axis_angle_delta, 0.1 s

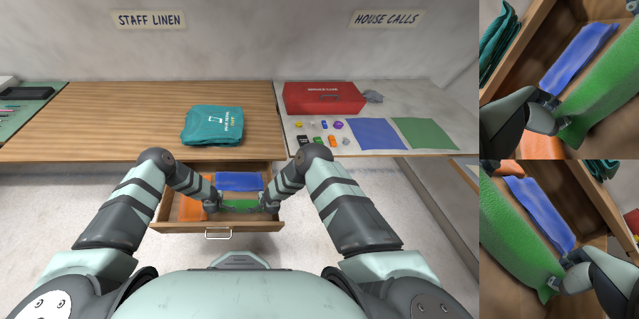R 421 -109 702, -12 0 -99, 99 2 -12, 12, tips 14 27 104, 19 52 106, 4 51 105, -11 47 103. L 424 99 704, -11 0 -99, -99 -1 11, 7, tips 15 -31 104, 18 -51 105, 3 -50 105, -10 -49 102. Base. Head 0 55. Camera 127 0 1517, 57 0 -82, 0 -100 0

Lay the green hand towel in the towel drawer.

right position: 0.0 0.0 -0.3; rotation: 0.14 0.98 0.10 0.1; gripper: 0.0; thumb: 0.2 3.0 -1.4; index: -0.2 -1.8 -0.7; middle: 0.0 -0.9 -0.4; ring: 0.0 -0.3 -0.1
left position: 0.0 0.0 -0.3; rotation: -0.24 -0.89 0.38 0.1; gripper: 0.0; thumb: 0.1 -2.6 -1.3; index: -0.2 1.7 -0.7; middle: 0.0 0.8 -0.4; ring: 0.0 0.3 -0.1
base: 0.0 0.0 0.0
head: 0.0 -0.1
